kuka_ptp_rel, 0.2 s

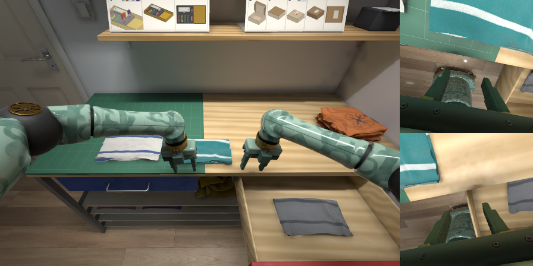R joints 71 36 -76 84 104 -97 75, 526 -192 854, -1 13 -99, 0 -99 -13, 60. L joints 93 15 -112 76 117 -71 78, 521 56 849, -2 -13 -99, 1 -99 13, 60. Torso joints 328. Base. Head 0 43. Camera 153 0 1370, 73 0 -68, 0 -100 0

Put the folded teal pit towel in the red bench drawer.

R: PTP_REL {A1 1.05, A2 -7.57, A3 0.15, A4 -10.56, A5 -0.91, A6 0.34, A7 -3.19}
L: PTP_REL {A1 -2.03, A2 -0.43, A3 1.67, A4 -8.15, A5 1.97, A6 -2.07, A7 -7.02}
